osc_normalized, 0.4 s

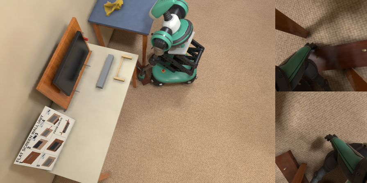R 340 -149 171, 20 71 -67, -3 -68 -73, 96, tips 15 -36 107, 21 130 107, 4 130 108, -12 131 104, -31 125 83. L 324 199 72, -6 -63 -78, -23 -75 62, 96, tips 15 36 106, 21 -130 107, 4 -131 108, -11 -134 102, -31 -125 83. Base. Camera -125 1209 2302, 17 -32 -93, -90 -43 -2

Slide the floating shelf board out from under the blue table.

[0.000, 0.000, 0.000, 0.000, 0.000, 0.000, -1.00, 0.000, 0.000, 0.000, 0.000, 0.000, 0.000, 0.000, 0.000, 0.000, 0.000, 0.000, 0.000, 0.000, 0.000, 0.000, 0.000, 0.000, 0.000, 0.000, 0.000, 0.000, -1.00, 0.000, 0.000, 0.000, 0.000, 0.000, 0.000, -0.003, 0.007, 0.003, -0.014, 0.023, 0.014, 0.000, 0.000, 0.000, -0.062, -0.042, 0.015]
